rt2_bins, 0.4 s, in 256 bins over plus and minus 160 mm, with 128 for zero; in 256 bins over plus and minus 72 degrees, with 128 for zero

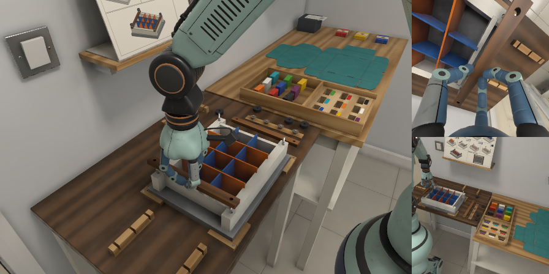R 393 114 113, -1 0 -100, 1 100 0, 15, tips 0 -23 146, 8 9 142, -7 9 142. Base. Camera 115 436 554, 46 -65 -61, -82 -57 -2

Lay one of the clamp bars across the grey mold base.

0 129 126 123 122 128 127 255 128 128 128 128 128 128 128 128 128 128 128 128
